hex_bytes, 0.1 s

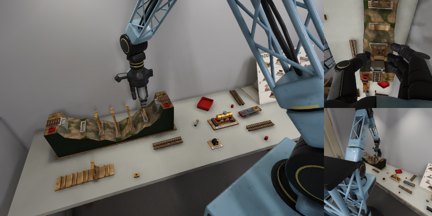R -119 535 698, 0 100 -1, -28 1 96, 44, tips 0 -32 177, 30 42 178, 0 35 177, -30 42 178. Camera 731, -2 65 76, 100 4 0

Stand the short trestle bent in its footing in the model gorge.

7FA80180F800800800CF4800800800800800800800800800800800800
